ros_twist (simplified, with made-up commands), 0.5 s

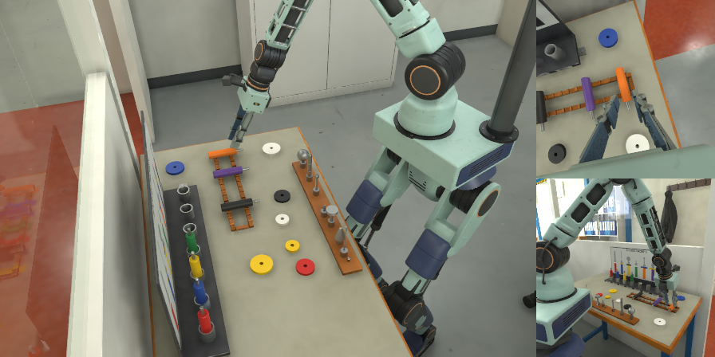R 356 -405 68, 39 -15 -91, -35 -94 1, 31. Base. Camera 891 630 946, -39 -63 -67, -83 56 -4

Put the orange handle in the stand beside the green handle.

twist: {linear: {x: -0.001, y: -0.001, z: -0.016}, angular: {x: 0.00, y: -0.01, z: 0.00}}
gripper: {position: 0.031}
cmd_vel: {linear: {x: 0.000, y: 0.000}, angular: {z: 0.000}}
